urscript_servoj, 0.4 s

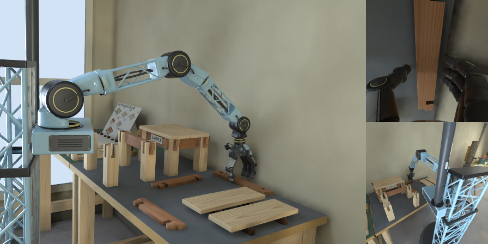R joints -15 68 -5 63 7 43 -9, 922 197 43, 11 3 -99, 95 30 11, 82, tips 0 -52 176, 30 50 178, 0 53 178, -30 53 177. Torso joints 638. Base. Camera 105 -1370 565, 30 94 -15, 95 -29 5
servoj([-0.2684, 1.1844, -0.0878, 1.1046, 0.1232, 0.7462, -0.1555])
rq_move(117)
set_thumb([0.000, -0.052, 0.176])
set_index([0.030, 0.050, 0.178])
set_middle([0.000, 0.053, 0.178])
set_ring([-0.030, 0.053, 0.177])
set_torso([0.638])
set_base([0.000, 0.000, 0.0000])

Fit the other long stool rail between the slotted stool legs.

servoj([-0.2672, 1.2133, -0.0858, 1.0675, 0.1168, 0.7857, -0.1652])
rq_move(123)
set_middle([0.000, 0.050, 0.178])
set_ring([-0.030, 0.059, 0.177])
set_base([0.000, 0.000, -0.0001])
